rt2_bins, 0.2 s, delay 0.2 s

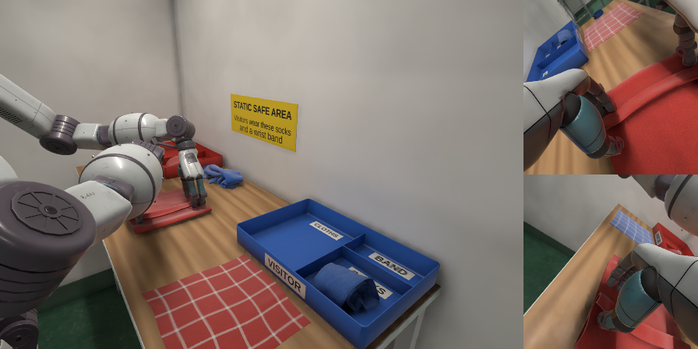R 432 4 33, -1 7 -100, -1 100 7, 53, tips 22 21 153, 30 94 155, 6 95 154. L 620 4 33, 0 7 -100, -1 100 7, 53, tips 21 -22 153, 30 -95 155, 6 -95 155. Base. Camera 298 -887 477, 54 76 -36, 82 -57 1

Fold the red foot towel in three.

0 128 135 129 130 127 128 141 128 128 128 128 128 128 128 128 128 128 135 128 128 128 128 142 128 128 128 128 128 128 128 128 128 128 128 128
